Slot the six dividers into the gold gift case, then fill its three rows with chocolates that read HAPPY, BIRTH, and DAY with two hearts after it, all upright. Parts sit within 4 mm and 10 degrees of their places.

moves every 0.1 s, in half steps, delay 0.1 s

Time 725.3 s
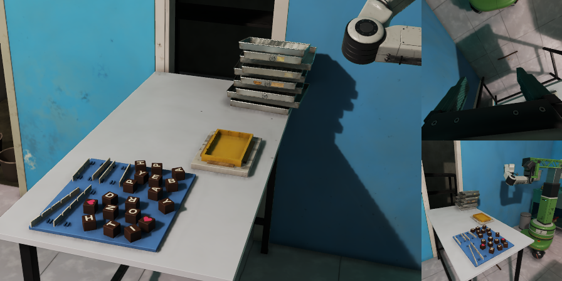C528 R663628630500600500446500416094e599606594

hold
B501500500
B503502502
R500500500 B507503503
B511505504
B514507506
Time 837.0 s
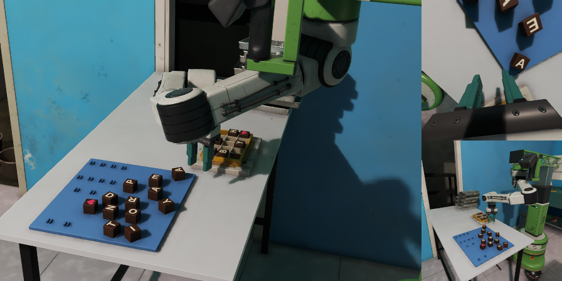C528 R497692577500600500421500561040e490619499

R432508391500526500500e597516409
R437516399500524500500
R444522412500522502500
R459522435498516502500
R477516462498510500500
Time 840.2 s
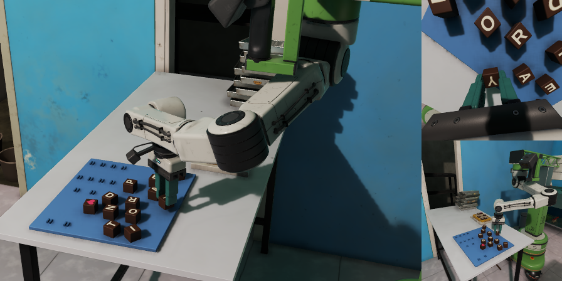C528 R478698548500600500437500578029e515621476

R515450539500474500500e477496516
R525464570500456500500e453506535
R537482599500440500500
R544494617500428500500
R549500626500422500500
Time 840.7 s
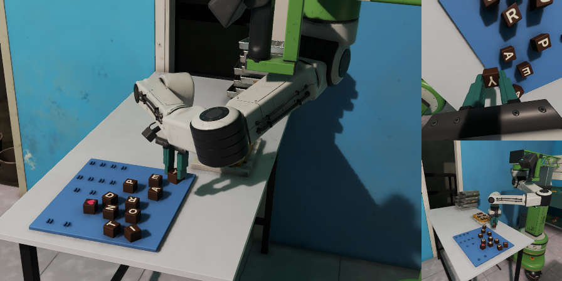C528 R484689564500600500414499551029e506622482

R549500628500420500500
R549500628500418500500
R549500630500418500500e436552638
R549500628500418500500e444538644
R549498628500420500500e447510647
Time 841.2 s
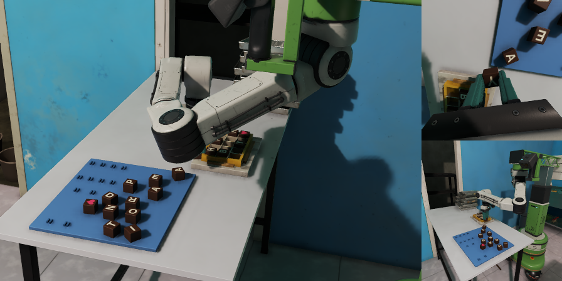C528 R497689598500600500402500481029e486637513

R549498628502420500500e459498649
R547498628502418500500e477504649
R549500628502418500500e487498647
R547500626502420500500e502500642
R542504611502430500500e515510621
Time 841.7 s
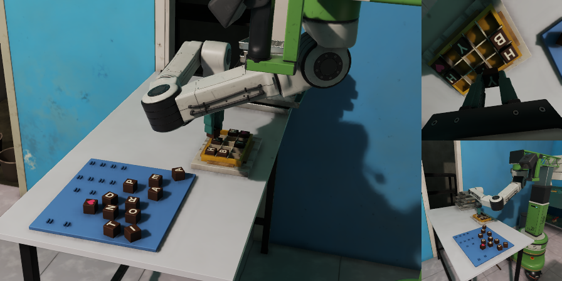C528 R509689632500600500440500420029e477638552

R535510593502440500500e523520596
R524512562502460500500e520516562
R512510533502480500500
R501506510502492500500
hold
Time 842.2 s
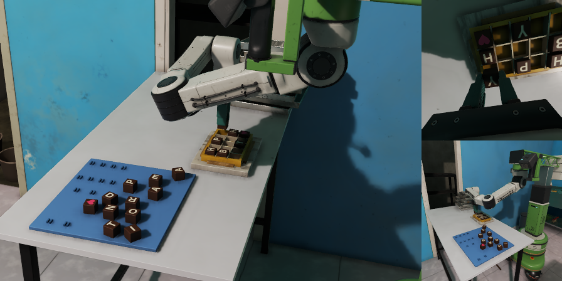C528 R516691649500600500474500403029e481641575

R500500500
hold
hold
R500510500
R500520500
R500528500
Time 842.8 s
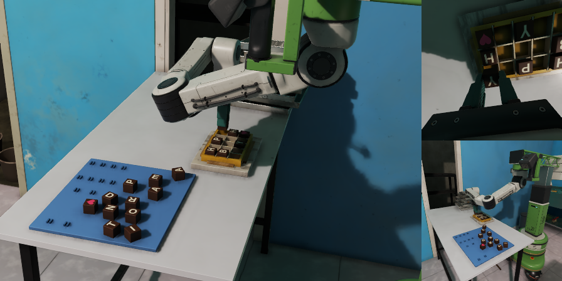C528 R516693649500600500474500403029e481642575

R498530500
R500526498
R500518498
R500508500
hold
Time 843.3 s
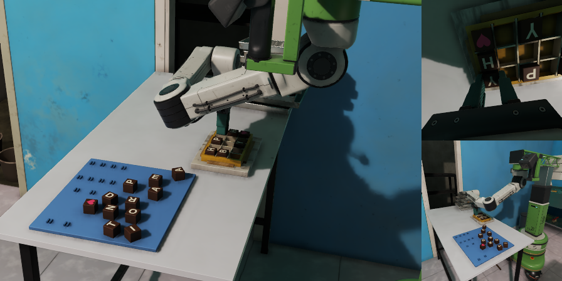C528 R516699649500600500474500403029e483646573

R500500500
hold
hold
R500498500500500498511
hold
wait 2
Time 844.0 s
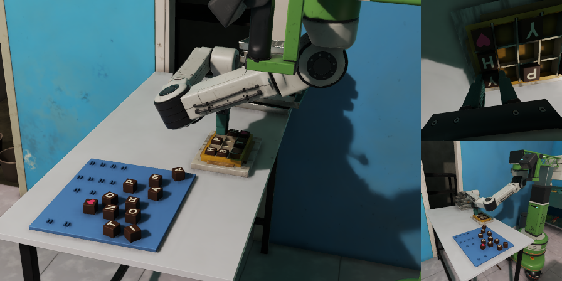C528 R516699649501600500474501403029e483646573

hold
hold
R500492500
R500480500
R495470492500496500500
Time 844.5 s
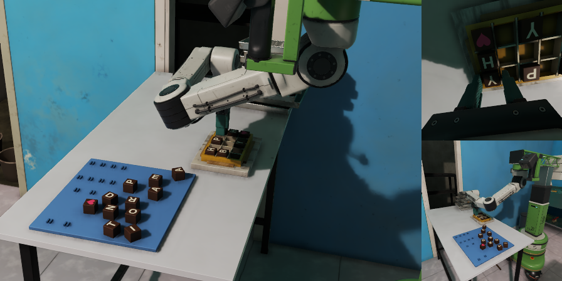C528 R516699649501600500474501403040e483646573

R483466479500490500500e485482479
R463472453500478500500e484486449
R441486428500466500500e486500413
R425498406500456500500e494510387
R415502396498452500500e499506374
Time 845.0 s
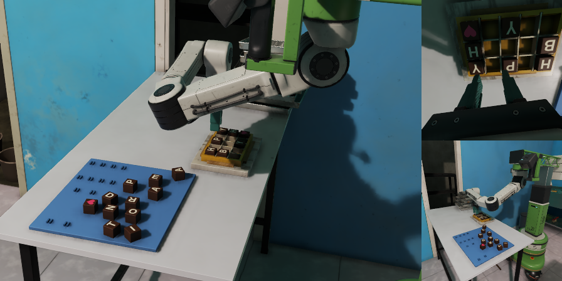C528 R508692640501600501489501401040e480643563

R412500391498450500500e497478369
R412498389500448500500e505472372
R412498389500448500500e519482379
R412500391498450500500
R412500391498450500500
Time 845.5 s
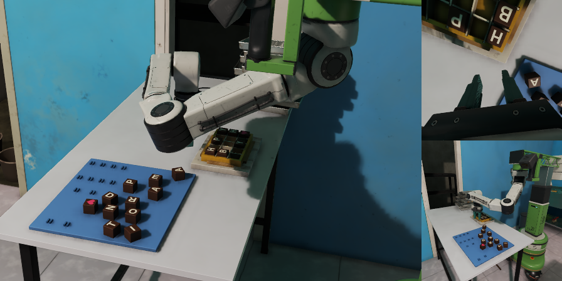C528 R486692612500600501534501406040e482641529

R412500391500450500500e539494409
R412498391500450502500
R410498391498450502500
R412498391498448500500
R412500391500448500500e532490448
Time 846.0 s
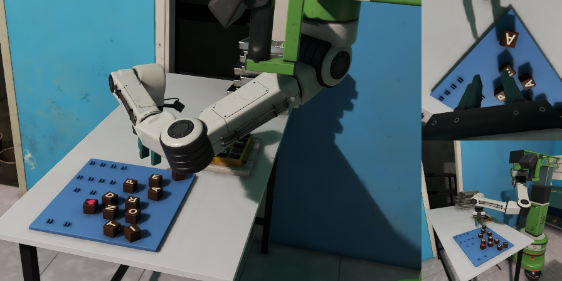C528 R462692583500600501572500431040e492640506

R412502391500450502500e525486458
R412506389500450502500e520490469
R417512398500452500500e513496481
R426520409500458500500e507498490
R445524432498468502500
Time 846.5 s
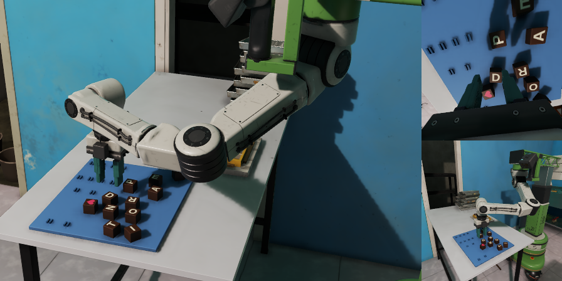C528 R440694554500600501596500471040e498638496

R467518462498482502500
R485510485500492500500
R496504498500498500500
hold
hold
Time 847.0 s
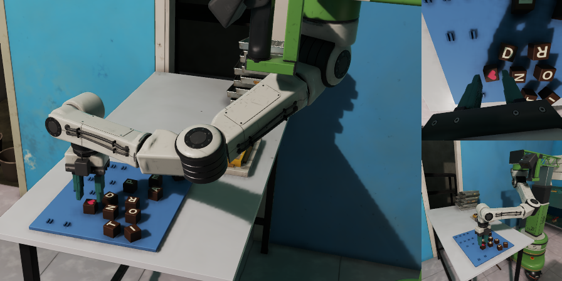C528 R431698544500600501599500487040e499638496

hold
R500510500500498502500
R498520500
R500522500
R500518500
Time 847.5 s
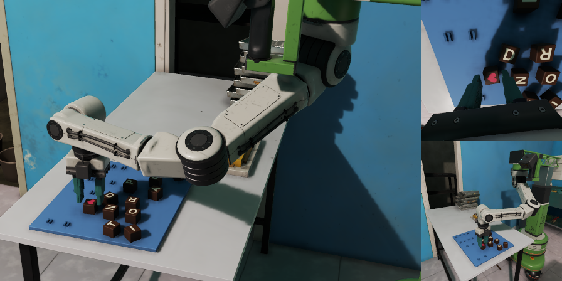C528 R431700544499600500599501488040e499640497

hold
R500504500
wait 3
R500498500500500500487
hold
hold
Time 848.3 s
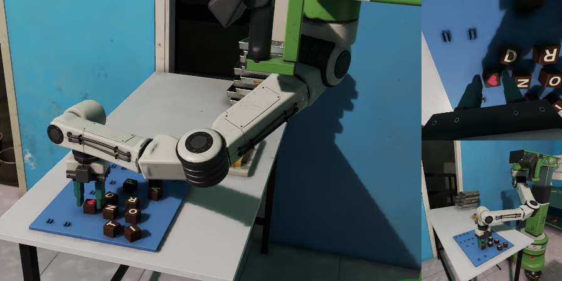C528 R431702544499600500599501488040e499641497

hold
hold
hold
R502492500
R502478500
R502462502
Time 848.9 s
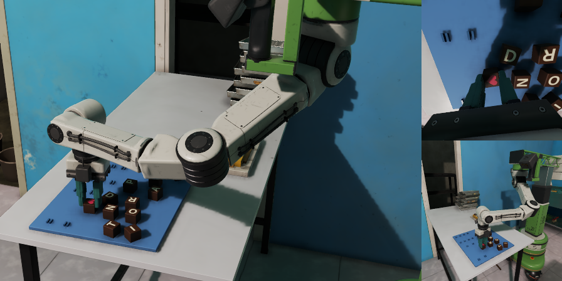C528 R431701544499600500599501488029e499641497

R504446504500504500500
R519444517500518500500e495470490
R541454537500538500500e499474488
R566472559500560500500e501488492
R585488576500580498500e500498498
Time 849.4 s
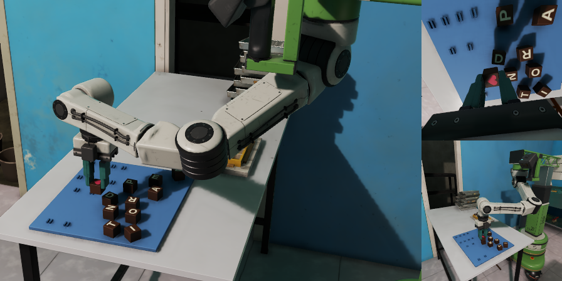C528 R437689550499600500595501469029e499635495

R596498587498590498500e496502506
R600500591500594500500e489500513
R600500591500594500500e480498523
R600500591500594498500e472496532
R602500594500594498500e465494544
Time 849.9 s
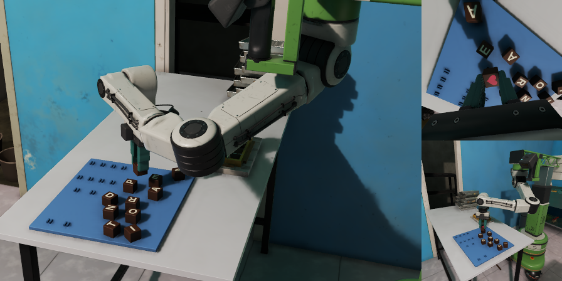C528 R462689573499600500542500409029e497635497

R602500592500594498500e460494553
R600500591500594500500e455494567
R600500591500594500500e452494581
R600498591500594498500e451494595
R600498591500594498500e452492607
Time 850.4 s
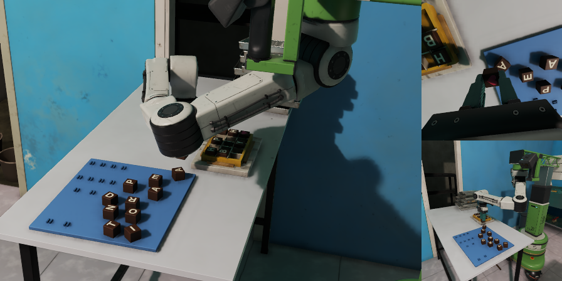C528 R488689597499600500458500409029e486633512

R600500591500594498500
R602500592500594500500
R600500591500594500500
R600498591502594500500e488490645
R594502585502586498500e498486638
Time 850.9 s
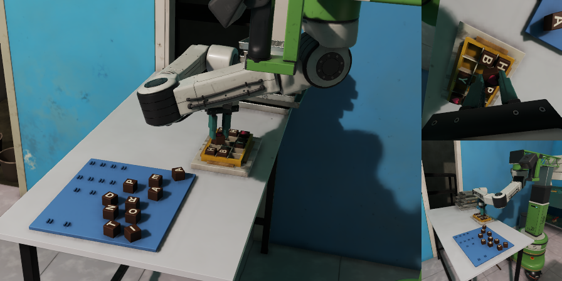C528 R514689621500600500404500473029e475632545

R581508574500576498500e509492623
R560510554500556500500
R536510533502532500500
R515508513502514500500
R504504504
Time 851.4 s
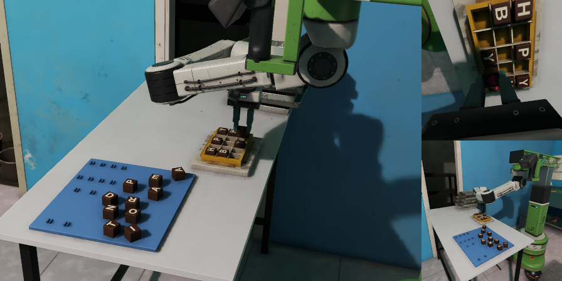C528 R531691636500600500403500524029e477630573

hold
hold
hold
R500510500
R500520500
R500528500
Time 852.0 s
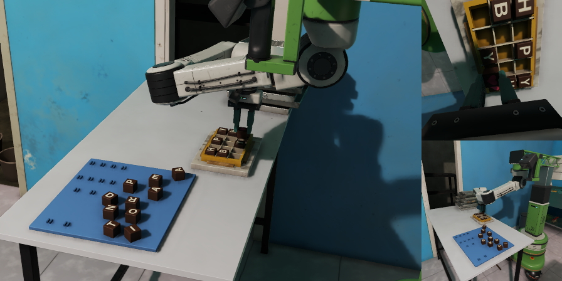C528 R531693636500600501403500525029e477631573

R500530500500500498500
R500526500
R500518500
R500508500
hold
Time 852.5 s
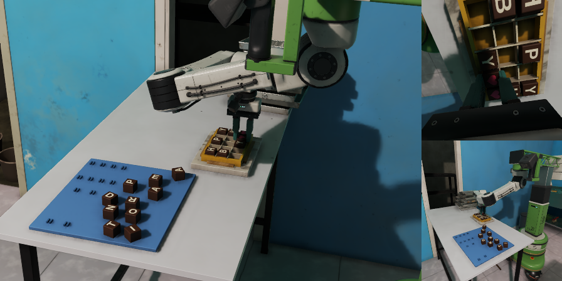C528 R531699636501600500403501525029e478635572

hold
R500500500500500500511
hold
hold
hold
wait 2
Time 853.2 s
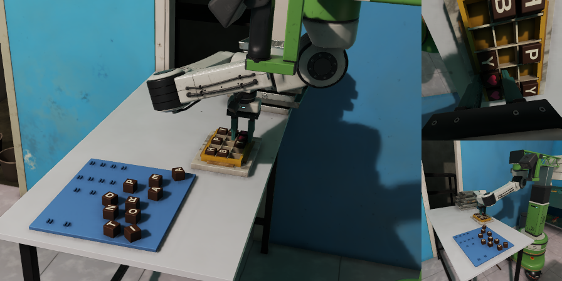C528 R531699636501600501403501525040e478635572

R502492500
R502480500
R492470493
R479466482
R457472463e482470447
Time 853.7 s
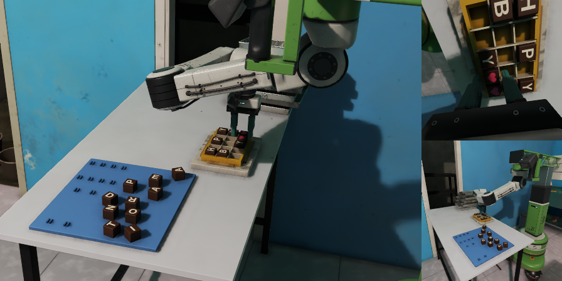C528 R530695635501600501403501525040e477634572

R430486441
R409496423498502502500
R400500415
R396500412500502500500e504468360
R394500412500502500500
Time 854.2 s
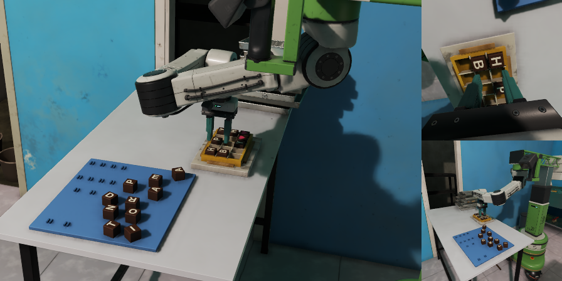C528 R509692618500600500403500526040e474627547

R394498412
R394500412500502500500
R394500410
R394500412500502500500e534472414
R394500412500504502500
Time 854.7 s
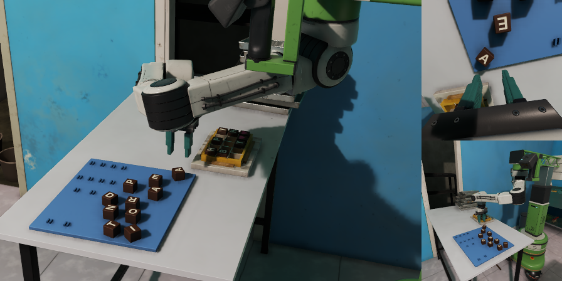C528 R481692594501600501404500528040e481620515

R394506412
R402514417
R413522428
R436522445
R462518467498502502500e504500494
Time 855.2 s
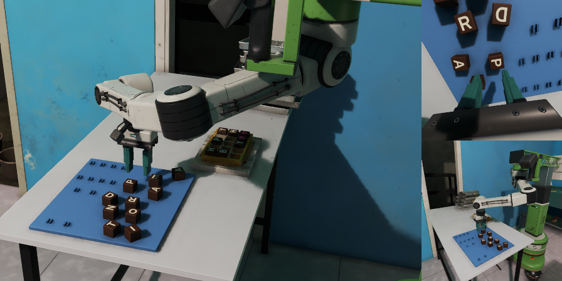C528 R456696573500600501404500529040e489618500

R485510487
hold
R500500500500500500500
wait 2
R502510502
R502520502500500498500
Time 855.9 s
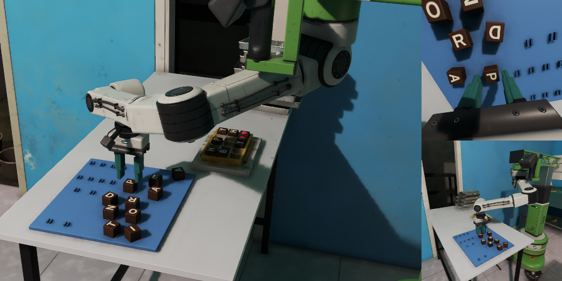C528 R453698570500600500405500530040e490618499

R500524500
R500518500
hold
R500502500
R500500500
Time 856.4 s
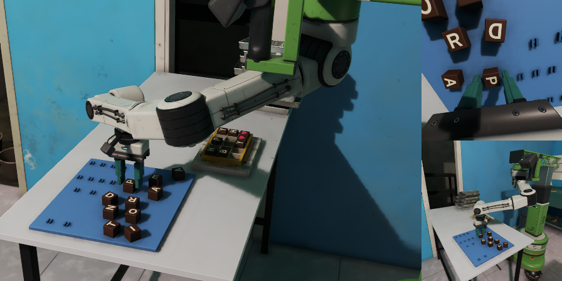C528 R453702570501600500405501530040e490621500

hold
hold
R500500500500500500487
hold
hold
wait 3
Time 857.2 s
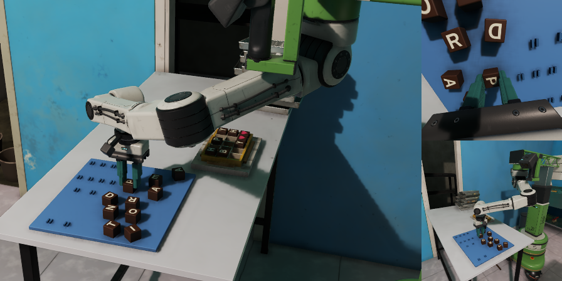C528 R453703570501600500405501530030e490622500

R502490500
R502476500
R502460502
R504448504
R517446519e500496498
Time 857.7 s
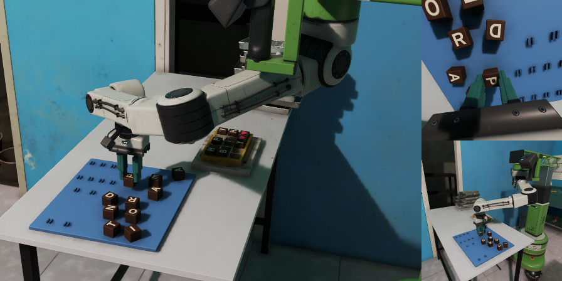C528 R453697571501600500405501530029e490619499

R537456543
R559472568
R576486586500498500500
R585496598
R589500603500498500500e460512577
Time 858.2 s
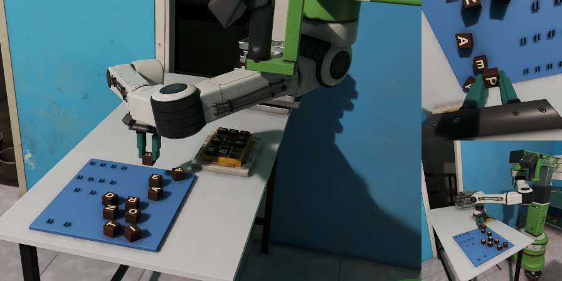C528 R466689586500600500404500529029e486619505

R589500603500498500500e460510589
R591500603e463514600
R591500603500498500500e468520608
R591498603500498500500e474518616
R589500603e481518623
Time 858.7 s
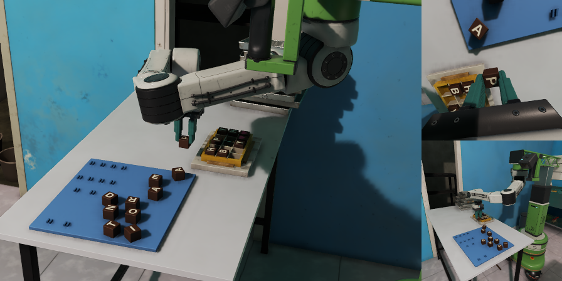C528 R490689613500600500404500528029e476623529

R589500601500498500500e491518630
R583502594502496500500e499516620
R572506583e507514605
R554512560
R531512536
